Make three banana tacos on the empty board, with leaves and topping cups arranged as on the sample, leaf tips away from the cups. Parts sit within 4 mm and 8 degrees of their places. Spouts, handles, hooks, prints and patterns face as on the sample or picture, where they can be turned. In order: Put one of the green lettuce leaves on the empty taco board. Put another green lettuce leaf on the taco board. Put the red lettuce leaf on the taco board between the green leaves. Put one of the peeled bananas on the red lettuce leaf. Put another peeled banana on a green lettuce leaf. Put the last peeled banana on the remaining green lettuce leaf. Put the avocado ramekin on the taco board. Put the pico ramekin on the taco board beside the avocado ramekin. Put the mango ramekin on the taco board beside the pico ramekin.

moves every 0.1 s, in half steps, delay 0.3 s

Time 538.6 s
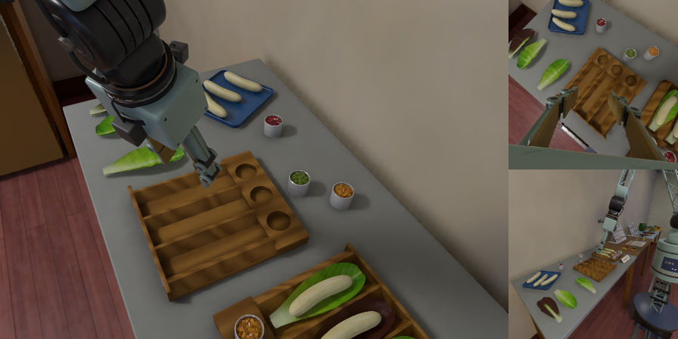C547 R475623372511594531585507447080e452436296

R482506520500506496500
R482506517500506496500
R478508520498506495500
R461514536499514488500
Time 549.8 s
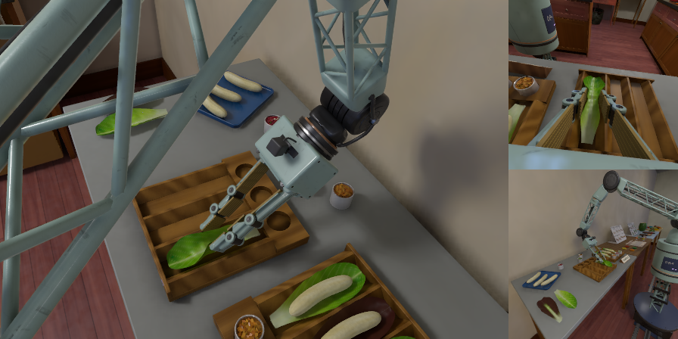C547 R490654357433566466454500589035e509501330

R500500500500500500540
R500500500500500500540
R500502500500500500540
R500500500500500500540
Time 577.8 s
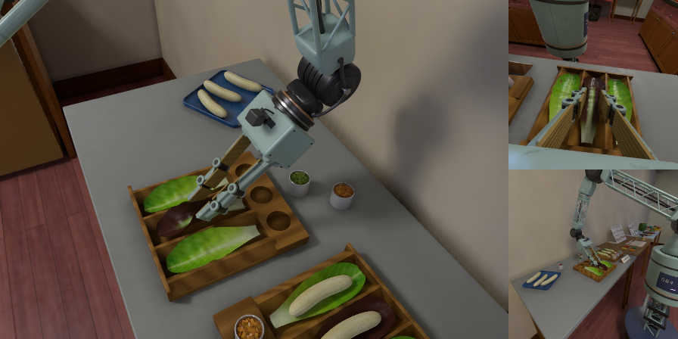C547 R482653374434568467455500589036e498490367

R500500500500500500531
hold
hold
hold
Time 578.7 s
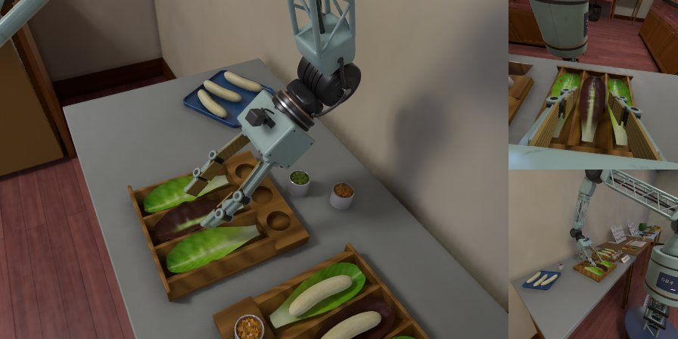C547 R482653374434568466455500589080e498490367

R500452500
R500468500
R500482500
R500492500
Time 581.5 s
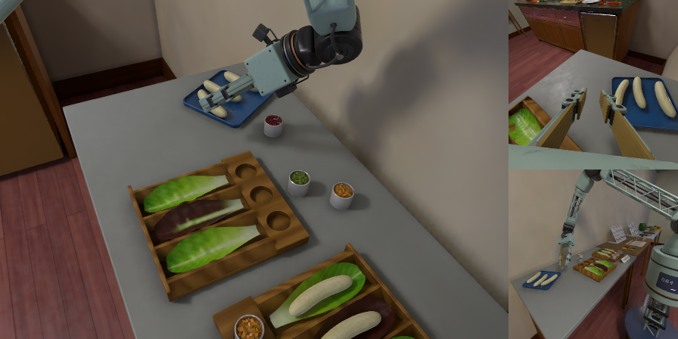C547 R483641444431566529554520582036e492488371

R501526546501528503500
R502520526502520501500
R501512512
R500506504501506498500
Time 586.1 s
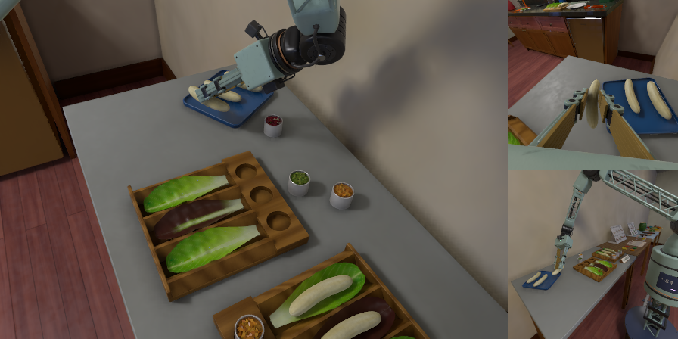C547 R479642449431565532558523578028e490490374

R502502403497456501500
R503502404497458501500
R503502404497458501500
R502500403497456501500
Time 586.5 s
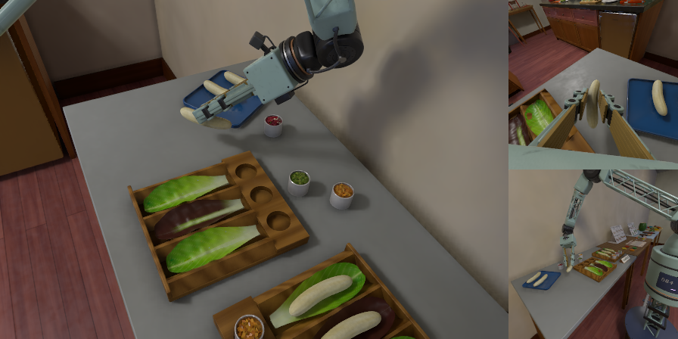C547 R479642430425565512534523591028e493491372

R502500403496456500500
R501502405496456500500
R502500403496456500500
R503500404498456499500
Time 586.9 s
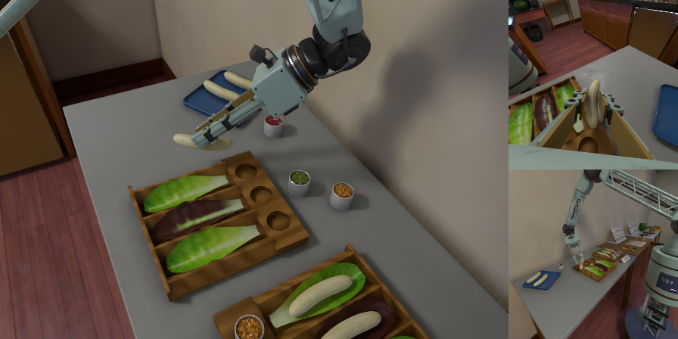C547 R480642410424565491508523597028e494491371

R503504404498456499500
R503508409496458498500
R503516427496464500500
R501520446496472500500
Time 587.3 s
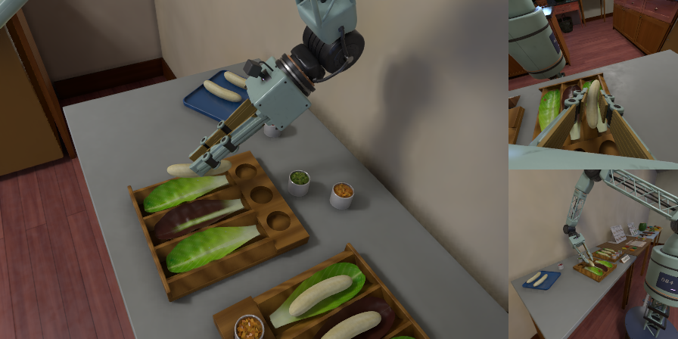C547 R480642390430565470481523595028e493488371

R503522470
R500516487498492499500
R500508496
hold
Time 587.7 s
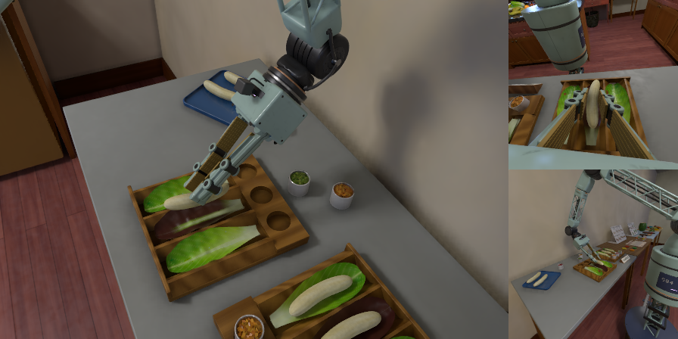C547 R480645375439565455459523588028e491488372

hold
hold
R500506500
R500514500
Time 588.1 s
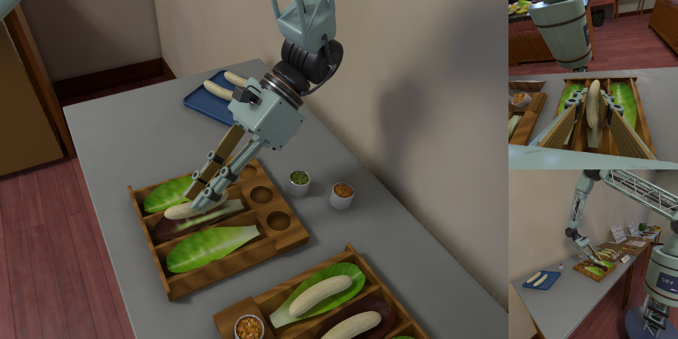C547 R480647373440565452456524587028e491489373

R500528500
R500536500
R500536500
R500526500
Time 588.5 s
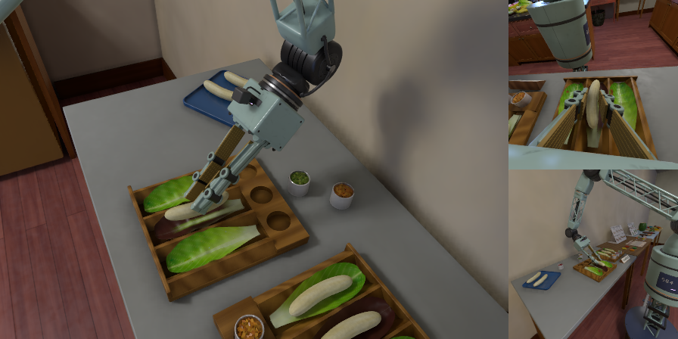C547 R480648373441565452456524587028e491490374

R499514502
R499508502
R500504500
hold
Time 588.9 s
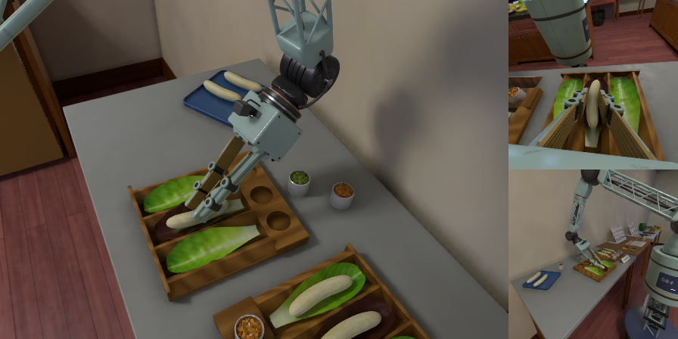C547 R480655373440564452456524587028e493496376

hold
hold
hold
R500500500500502500504
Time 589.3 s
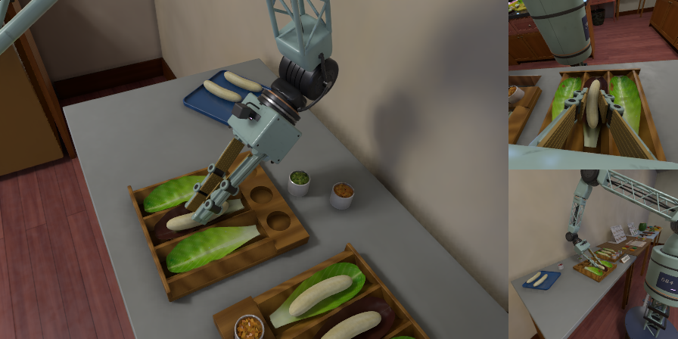C547 R480656373441564452456524587028e493496376

hold
R500500500500500500500
hold
hold
hold
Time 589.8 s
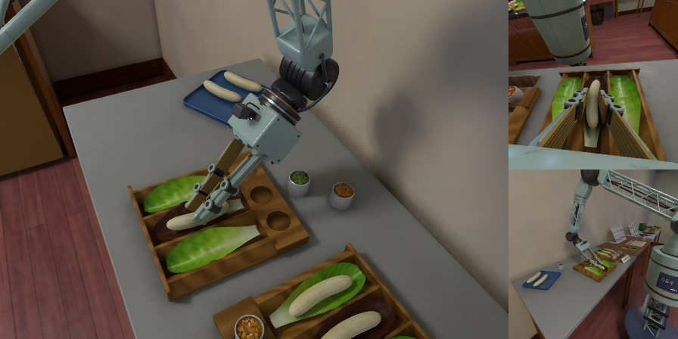C547 R480656373440565453457524587030e494496376

R500484500
R500466504502500496500
R502438522505504491500
R502422547506510485500
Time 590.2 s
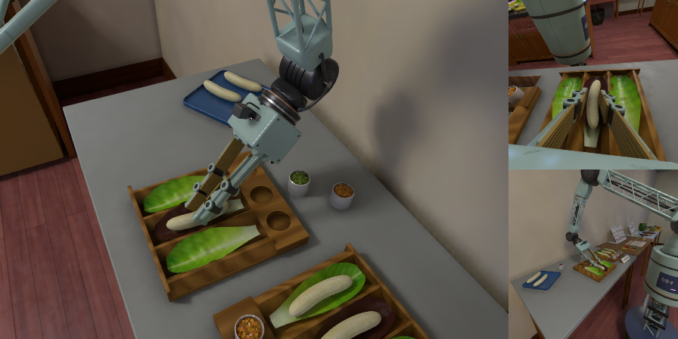C547 R480656373440565452457524587033e493496376

R506436578504516480500
R507464601501522478500
R509490616500526479500
R509498618500528482500
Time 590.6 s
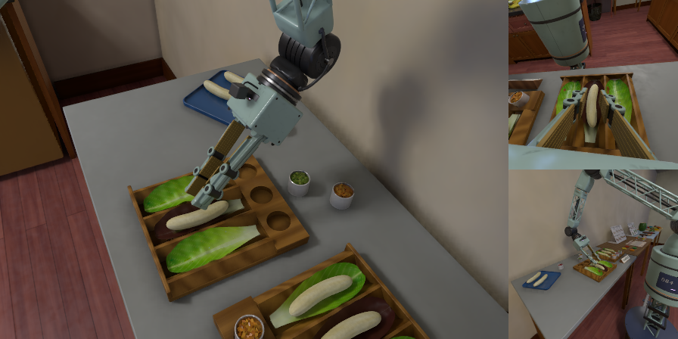C547 R481645378443569456461524589033e488485373

R508502620500530482500
R508504620502532483500
R508504620503532486500
R509504618505532487500
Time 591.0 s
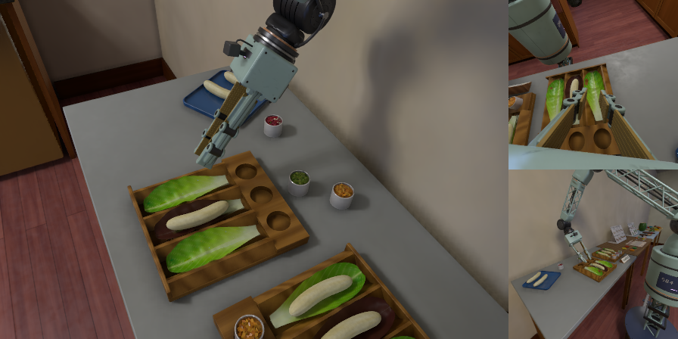C547 R482640400448578464480529593033e480480376

R508506620505534487500
R507502619507534488500
R508502620506534489500
R510504621507534490500
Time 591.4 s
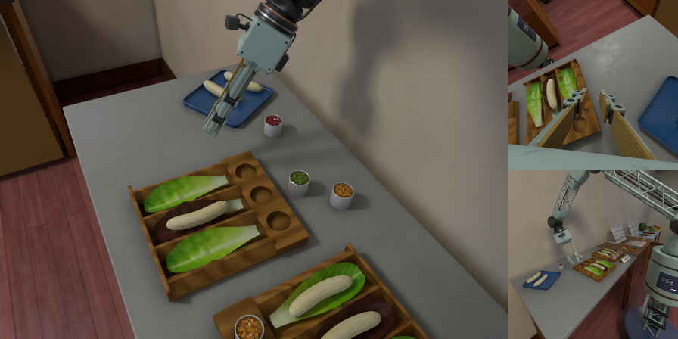C547 R485641424451583474503531595033e476484382

R509506618506536492500
R509504618508536493500
R508512620507536495500
R510520614506534497500
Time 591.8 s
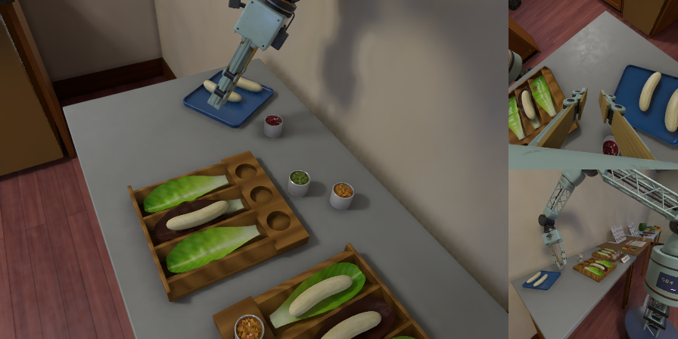C547 R486641449453587486527529592033e474490388

R507528592505528498500
R505532566507520499500
R503528538507512499500
R501518519
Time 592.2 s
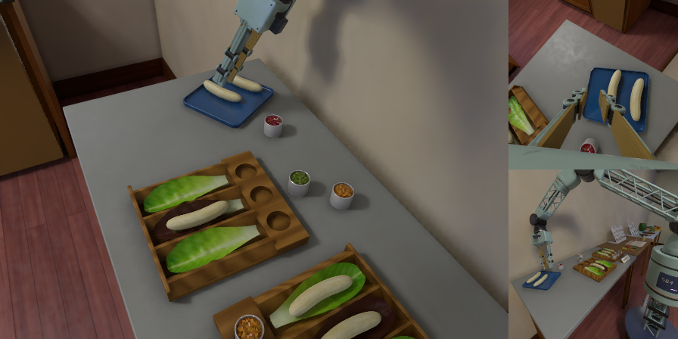C547 R488642472455589497548527583033e473498395

R501510507
R501504503503502499500
hold
hold
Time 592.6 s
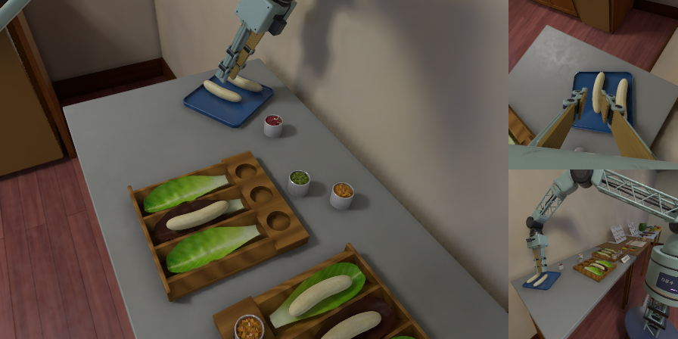C547 R489647482455589503556525579033e473505398

hold
hold
R499502497
hold
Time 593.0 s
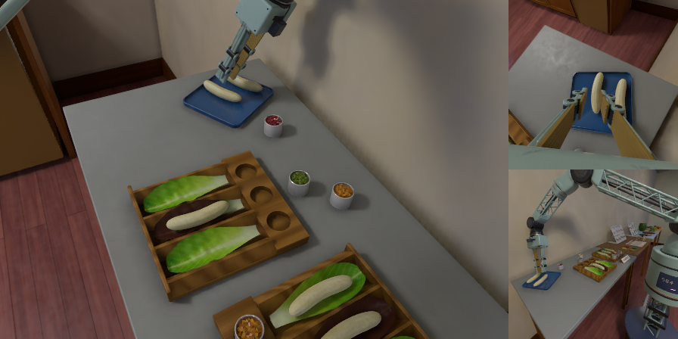C547 R489647482456589504557524579033e473504398

hold
hold
R493506505500500500504
R485516510
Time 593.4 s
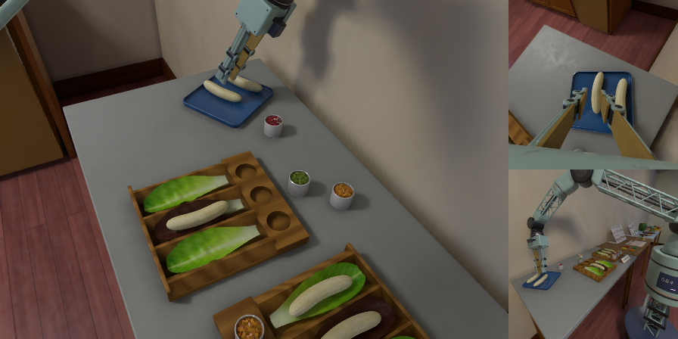C547 R489648482456589504557524579033e473504398

R474534518
R471546521
R475548516
R485538510
R495526504
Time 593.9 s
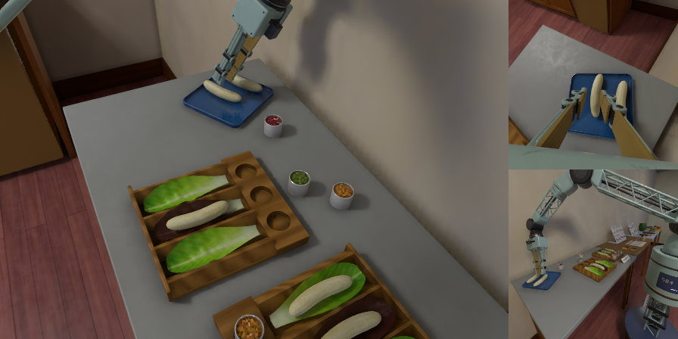C547 R486651484456589504556524579036e472506400

R499514502
R500504500
hold
hold
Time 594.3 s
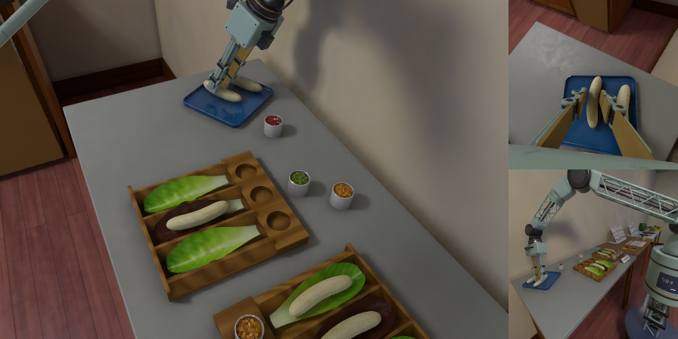C547 R483659486455589504556525579036e471512403

R500500500500500500495
hold
hold
hold
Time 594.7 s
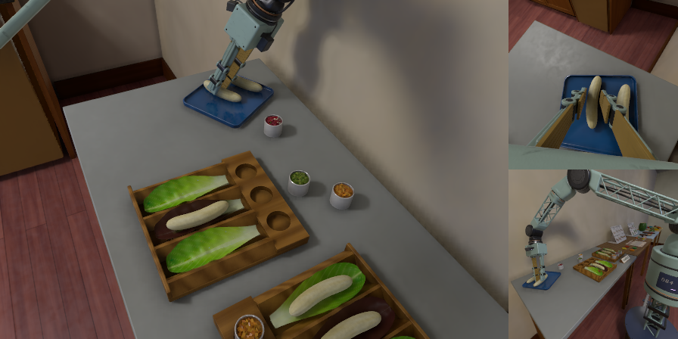C547 R483660486456589504557524579037e471512403

hold
hold
hold
R500500500500500500497
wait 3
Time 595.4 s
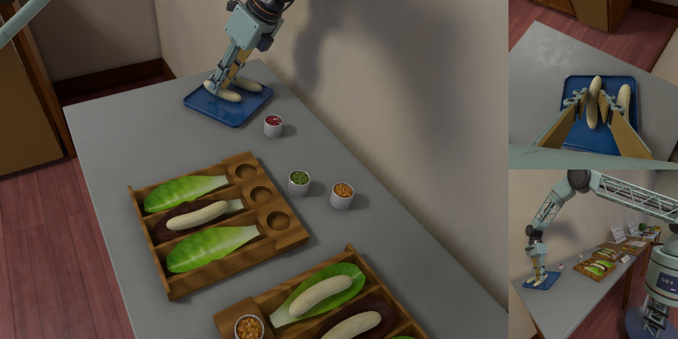C547 R483660486456589504556524579031e471512403

hold
R500484500
R501464498
R500432482500496500500
R500414462500490500500
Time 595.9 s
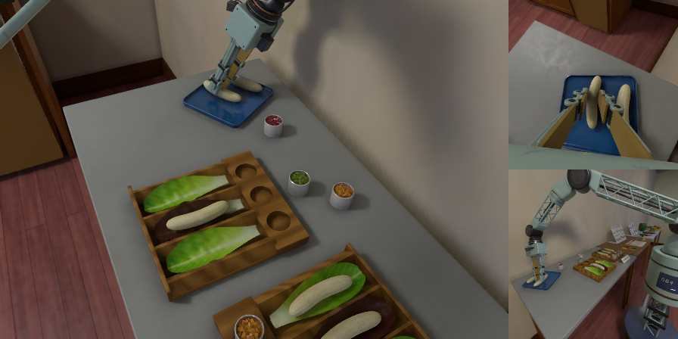C547 R483660486455589504556524579029e471512403

R502426428500482500500
R504454400499476502500
R505484385496472503500
R505494380496470503500
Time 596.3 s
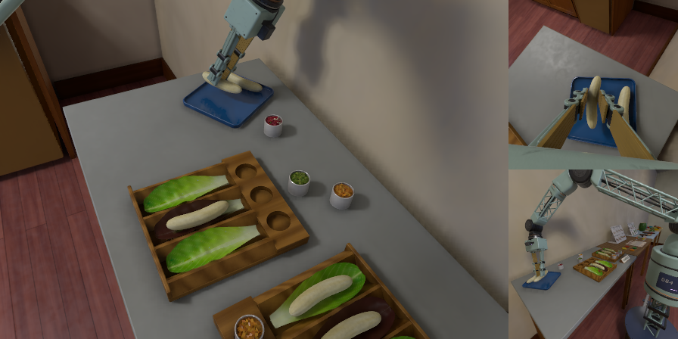C547 R483649483456590504554524581029e470503399

R503498379497468501500
R503500379496468500500
R506498378496470500500
R505500380495470502500
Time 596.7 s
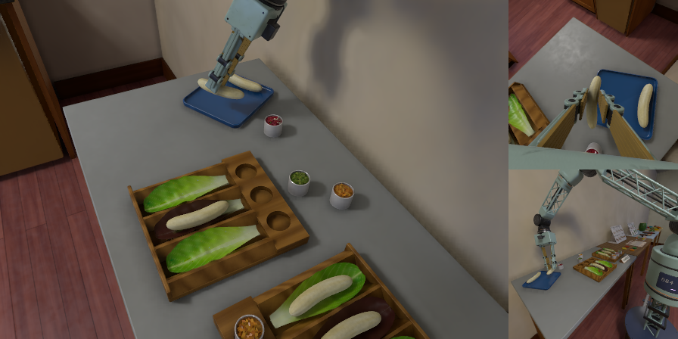C547 R483643461456590497540523589029e471489390

R506500378496470500500
R505500380494468499500
R503498379494468499500
R505500380494468499500
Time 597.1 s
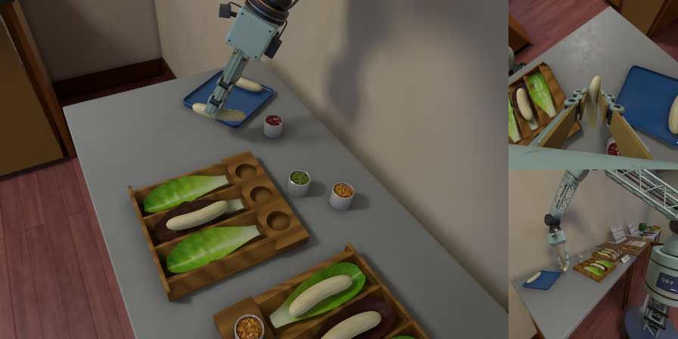C547 R484643437457590489521522595029e472480382

R504500378496470500500
R503500379496470500500
R505498380496470500500
R505500380494468499500
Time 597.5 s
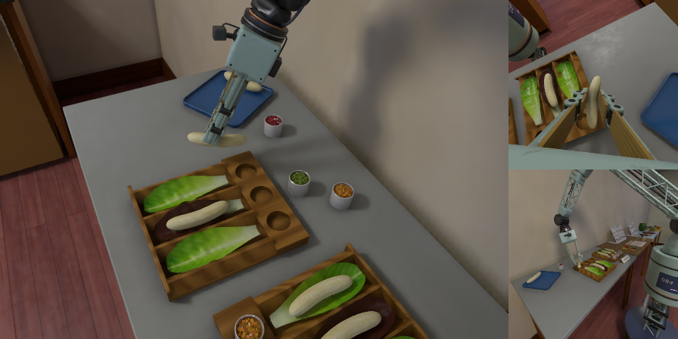C547 R484643413461590480501522597029e473472374

R506500378494468499500
R503500379496470500500
R505502380496470500500
R503506384496470498500
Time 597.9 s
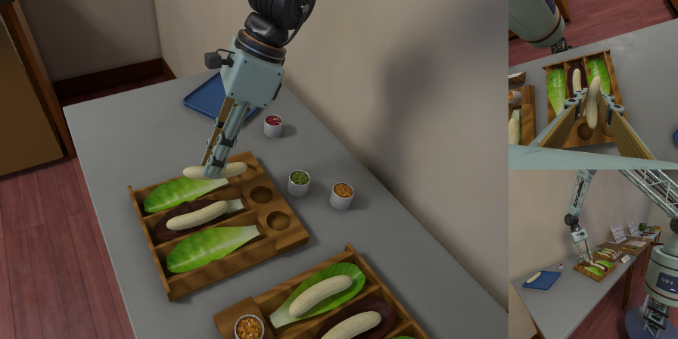C547 R485643388466590473481522596029e474465366

R504514407496476498500
R502518433496482500500
R502520462494490499500
R501516485
